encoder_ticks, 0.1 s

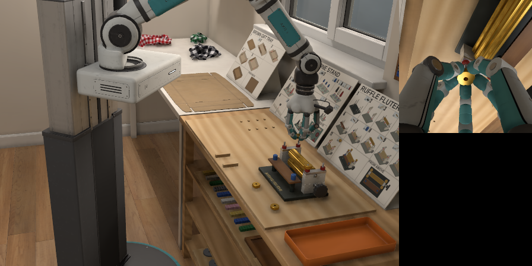R joints -26 50 90 0 39 -165, 586 261 143, 0 0 -100, -98 -20 0, 20, tips 0 -17 146, 17 -5 147, 11 15 147, -11 15 147, -17 -5 147. Torso joints 767. Base. Camera 838 -1255 792, -35 85 -40, 92 39 3
1748,2614,3076,2046,2497,170,20,0,-17,146,17,-5,147,11,15,147,-11,15,147,-17,-5,147,767,0,0,2048

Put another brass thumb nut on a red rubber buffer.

1749,2616,3075,2049,2499,166,5,0,-6,140,-1,3,136,-1,-1,135,-1,-2,136,1,3,136,767,0,0,2048
